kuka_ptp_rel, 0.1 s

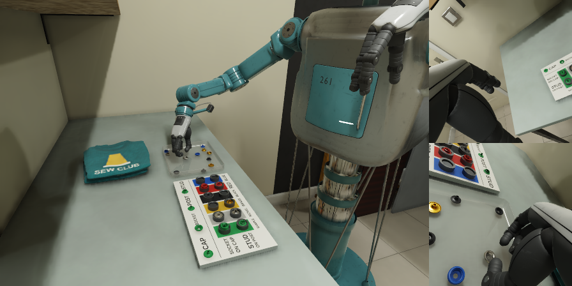R joints 27 51 -28 92 71 -53 -18, 498 -307 19, -2 11 -99, 84 55 4, 13, tips 17 27 107, 17 66 108, 6 43 74. L joints 90 55 -48 136 76 -109 70, 398 222 350, 0 0 -100, -100 0 0, 96, tips 15 12 123, 21 -106 124, 4 -106 125. Torso joints 327. Base. Camera 866 431 429, -51 -76 -41, -83 56 0

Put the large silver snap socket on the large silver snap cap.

R: PTP_REL {A1 -0.31, A2 -0.33, A3 -0.17, A4 -0.54, A5 -0.08, A6 0.58, A7 -0.50}
R: GRIP(12.5)
